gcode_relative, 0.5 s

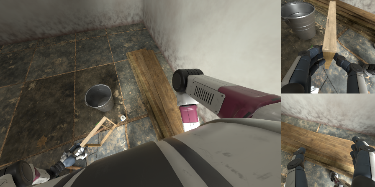R 244 -358 528, 28 -62 -73, -93 -38 -3, 126, tips 0 -74 145, 23 72 147, 0 72 147, -23 72 147. L 417 401 312, 53 -61 -59, -76 -65 -1, 22, tips 0 21 144, 23 -11 146, 0 -18 146, -23 -14 147. Head -17 62. Camera 304 -19 1135, 45 -14 -88, -30 -95 0

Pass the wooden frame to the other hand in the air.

T1 G91 G1 X48.0 Y34.6 Z4.9 A-0.1 B-2.0 C16.7 S90.5
T1 M100 (thumb) 0.0 9.0 -0.5
T1 M100 (index) 0.0 -16.3 0.2
T1 M100 (middle) 0.0 -16.3 0.2
T1 M100 (ring) 0.0 -16.3 0.2
T2 G91 G1 X5.0 Y-8.9 Z41.1 A-0.1 B0.2 C-4.9 S6.7
